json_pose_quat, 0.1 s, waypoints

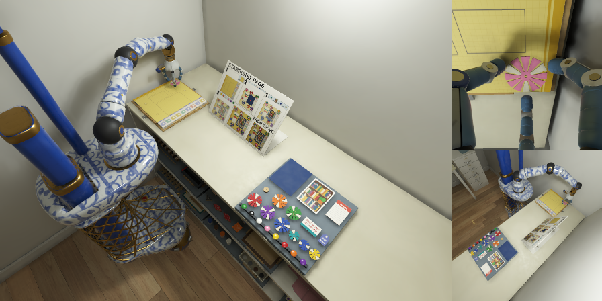R 585 342 36, 0 1 -100, 51 86 1, 62, tips 0 -39 146, 34 19 146, -34 20 146. Base. Camera -63 -812 983, 42 45 -79, 73 -68 0
{"arm": {"position": [0.585, 0.342, 0.036], "rotation": [0.001, -0.263, -0.965, -0.006], "gripper": 0.062, "thumb": [0.000, -0.039, 0.146], "index": [0.034, 0.019, 0.146], "middle": [-0.034, 0.020, 0.146]}, "base": [0.000, 0.000, 0.000]}

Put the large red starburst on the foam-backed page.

{"arm": {"position": [0.585, 0.342, 0.051], "rotation": [0.000, -0.257, -0.966, -0.001], "gripper": 0.063}}
